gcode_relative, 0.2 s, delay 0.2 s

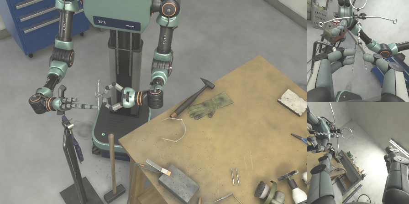R 582 -40 355, 10 93 34, 49 -34 80, 126, tips 0 -74 146, 12 74 147, -12 74 147. L 478 8 289, 0 -98 -18, -87 -9 49, 16, tips 0 19 130, 12 -13 131, -12 -15 130. Camera 1301 254 1428, -59 -2 -81, -13 99 8

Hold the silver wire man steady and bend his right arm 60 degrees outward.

T1 G91 G1 X-0.7 Y-1.5 Z-0.5 A0.0 B0.0 C0.0 S126.0
T2 G91 G1 X0.0 Y0.0 Z0.0 A0.0 B0.0 C0.0 S1.3
